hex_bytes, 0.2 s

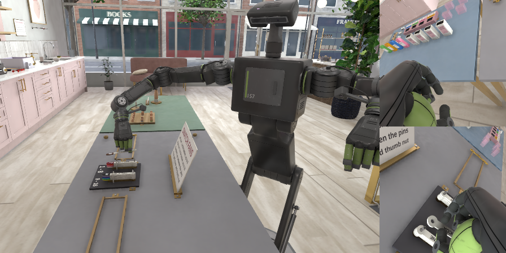R -254 474 1036, 7 100 2, 27 0 -96, 2, tips 18 34 106, 18 57 107, 7 44 67, -10 42 59, -21 40 54. L 402 294 561, 0 100 -1, 74 1 67, 8, tips 17 -30 107, 18 -64 108, 7 -43 74, -10 -40 66, -22 -39 60. Base. Camera 561, 1 32 95, 100 -2 0

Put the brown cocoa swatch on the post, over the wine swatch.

7D87E18627E285891DFFF800800800800800800800800800800800800800800800800800800800800800E98800800800800800800800800800800800800800800800800800800
